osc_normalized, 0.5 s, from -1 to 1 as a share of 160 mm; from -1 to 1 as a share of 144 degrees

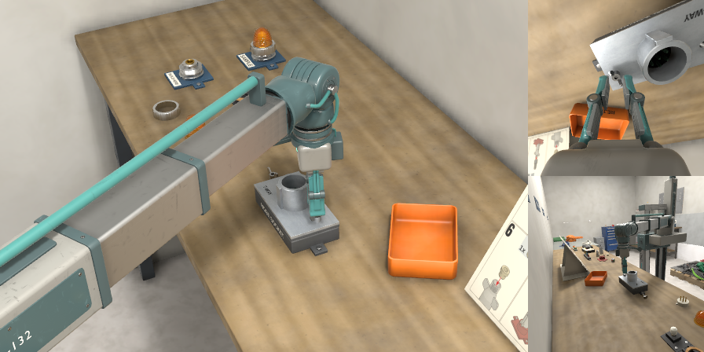R 471 -690 80, 0 0 -100, 95 -32 0, 20. Base. Camera -614 -218 971, 77 -27 -57, -38 -92 -7

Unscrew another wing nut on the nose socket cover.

[0.000, 0.000, 0.000, 0.000, 0.000, -0.445, 0.58, 0.000, 0.000, 0.000]
